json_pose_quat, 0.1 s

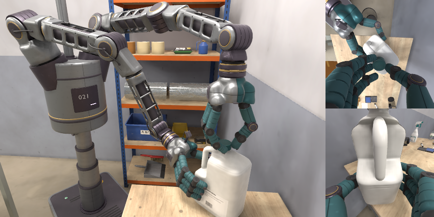R 912 199 91, 95 0 -31, 0 -100 0, 120, tips 0 -76 232, 37 72 235, 0 72 234, -37 72 234. L 964 196 293, 6 -3 -100, 68 74 2, 38, tips 0 32 231, 37 -23 232, 0 -33 235, -37 -17 230. Camera 1299 -383 662, -71 60 -36, 65 76 0
{"right": {"position": [0.912, 0.199, 0.091], "rotation": [0.001, 0.810, 0.002, 0.586], "gripper": 0.120, "thumb": [0.000, -0.076, 0.232], "index": [0.037, 0.072, 0.235], "middle": [0.000, 0.072, 0.234], "ring": [-0.037, 0.072, 0.234]}, "left": {"position": [0.964, 0.196, 0.293], "rotation": [0.033, 0.364, 0.931, -0.001], "gripper": 0.038, "thumb": [0.000, 0.032, 0.231], "index": [0.037, -0.023, 0.232], "middle": [0.000, -0.033, 0.235], "ring": [-0.037, -0.017, 0.230]}}

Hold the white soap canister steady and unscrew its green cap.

{"right": {"position": [0.912, 0.201, 0.091], "rotation": [0.002, 0.810, -0.001, 0.587], "gripper": 0.106, "thumb": [0.000, -0.051, 0.230], "index": [0.037, 0.056, 0.234], "middle": [0.000, 0.055, 0.233], "ring": [-0.037, 0.055, 0.233]}, "left": {"position": [0.964, 0.200, 0.294], "rotation": [0.034, 0.140, 0.990, 0.000], "gripper": 0.023, "thumb": [0.000, 0.008, 0.222], "index": [0.037, -0.017, 0.230], "middle": [0.000, -0.015, 0.229]}}
